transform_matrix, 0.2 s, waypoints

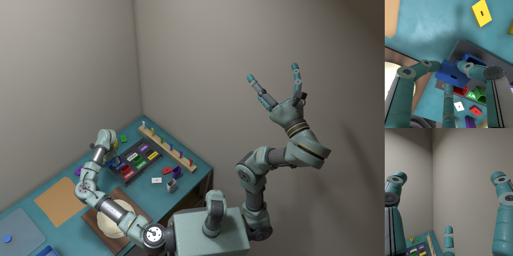R 230 -146 981, 96 21 18, 27 -86 -44, 142, tips 0 -82 147, 71 41 147, -71 41 147. L 560 437 148, 4 10 -99, 99 10 5, 35, tips 0 25 146, 21 -12 146, -23 -14 146. Base. Camera -376 213 1533, 63 -15 -76, -15 -99 7
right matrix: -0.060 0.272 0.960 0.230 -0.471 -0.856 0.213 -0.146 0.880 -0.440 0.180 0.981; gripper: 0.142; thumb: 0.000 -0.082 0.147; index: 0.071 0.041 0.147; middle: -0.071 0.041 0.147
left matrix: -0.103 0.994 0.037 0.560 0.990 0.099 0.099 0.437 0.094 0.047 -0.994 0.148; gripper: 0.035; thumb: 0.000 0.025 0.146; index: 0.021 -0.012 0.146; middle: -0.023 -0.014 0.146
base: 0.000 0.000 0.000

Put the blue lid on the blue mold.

right matrix: -0.060 0.273 0.960 0.230 -0.471 -0.856 0.213 -0.146 0.880 -0.440 0.180 0.981
left matrix: -0.169 0.984 0.062 0.603 0.976 0.159 0.147 0.409 0.135 0.085 -0.987 0.139; gripper: 0.019; thumb: 0.000 0.016 0.143; index: 0.012 -0.007 0.142; middle: -0.011 -0.005 0.141
